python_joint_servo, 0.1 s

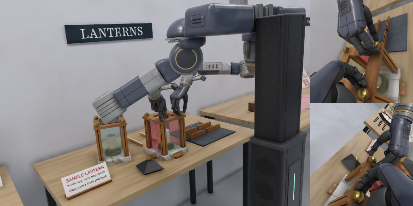R joints 46 67 -88 91 95 -69 -54, 439 -89 226, 1 -1 -100, -6 100 -1, 27, tips 15 26 125, 24 68 126, 6 68 125, -10 41 64, -22 40 58. L joints 46 61 -93 108 53 -60 14, 437 45 226, 0 0 -100, -64 77 0, 27, tips 15 -26 124, 24 -68 125, 6 -68 125, -10 -40 65, -21 -39 58. Torso joints 695. Base. Camera -505 792 591, 78 -59 -23, -62 -78 -8
right.servo_j([0.806, 1.163, -1.541, 1.596, 1.661, -1.196, -0.943])
right.gripper.move(0.027)
right.move_thumb(0.015, 0.026, 0.125)
right.move_index(0.024, 0.068, 0.126)
right.move_middle(0.006, 0.068, 0.125)
right.move_ring(-0.010, 0.041, 0.064)
right.move_little(-0.022, 0.040, 0.058)
left.servo_j([0.794, 1.070, -1.625, 1.892, 0.933, -1.049, 0.243])
left.gripper.move(0.027)
left.move_thumb(0.015, -0.026, 0.124)
left.move_index(0.024, -0.068, 0.125)
left.move_middle(0.006, -0.068, 0.125)
left.move_ring(-0.010, -0.040, 0.065)
left.move_little(-0.021, -0.039, 0.058)
torso.move(0.695)
base.move(0.000, 0.000, 0.000)

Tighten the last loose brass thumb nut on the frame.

right.servo_j([0.642, 1.192, -1.480, 1.384, 1.811, -1.441, -1.373])
right.move_thumb(0.015, 0.025, 0.125)
right.move_index(0.023, 0.068, 0.125)
right.move_ring(-0.010, 0.041, 0.066)
left.servo_j([0.723, 0.967, -1.606, 1.968, 0.570, -1.277, 0.741])
left.move_ring(-0.010, -0.040, 0.066)
left.move_little(-0.021, -0.039, 0.059)
